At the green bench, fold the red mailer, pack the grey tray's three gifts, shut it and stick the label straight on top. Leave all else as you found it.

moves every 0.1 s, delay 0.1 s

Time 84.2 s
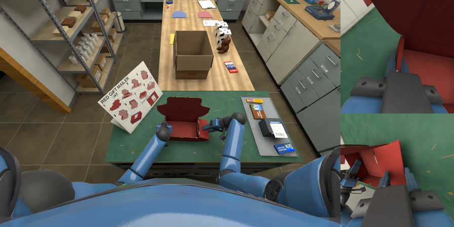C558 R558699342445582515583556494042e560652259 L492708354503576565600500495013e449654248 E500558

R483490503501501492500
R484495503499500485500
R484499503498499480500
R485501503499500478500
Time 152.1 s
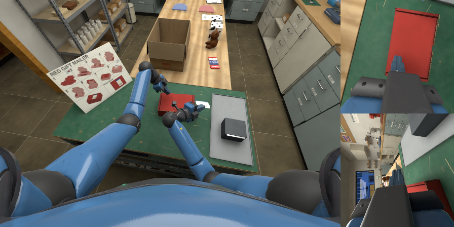C558 R541652357578531555492591460000e541651262 L498667391550586503490509401000e457624310 E500558

R450507532499498499500
R459506526498498499500
R478504514
hold
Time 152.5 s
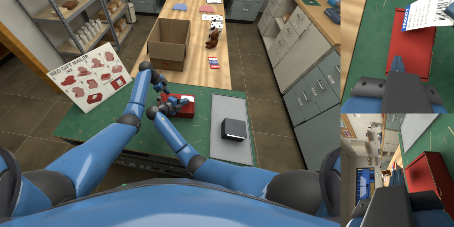C558 R524654367578530555495591459000e530645273 L498667390550586503490509401000e457624310 E500558

hold
R502500499500499500500
R501500499500499500500
R500500500
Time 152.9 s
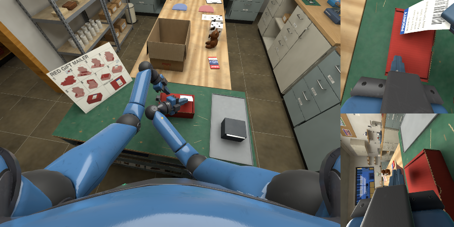C558 R524655368577530556495591459000e529645273 L498666391550586503490509401000e456624311 E500558

L500500501
L504498506499500502500
R499500500 L509495512497500505500
R496501503 L511493515497500506500
